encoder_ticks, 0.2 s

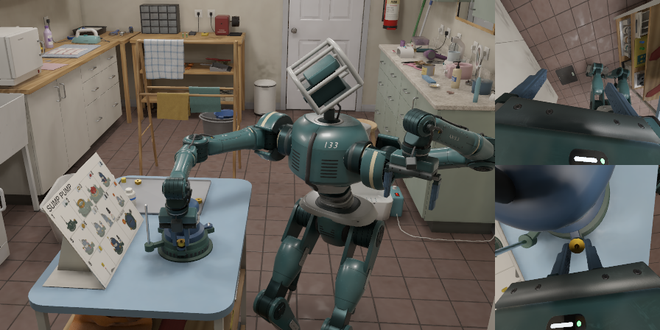R joints 93 25 -94 59 -86 100 -1, 563 -212 81, -17 -12 -98, -57 82 0, 27. L joints 168 70 -135 103 119 -115 29, 331 402 319, 0 0 -100, 0 -100 0, 110. Torso joints 326. Base. Camera 1560 784 924, -74 -55 -39, -59 80 0
3101,2327,974,2719,1066,3191,2042,27,3962,2848,507,3215,3397,741,2375,110,326,0,0,2048

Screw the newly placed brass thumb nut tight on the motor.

3090,2336,995,2684,1106,3191,2327,17,3962,2848,507,3216,3397,741,2376,110,326,0,0,2048
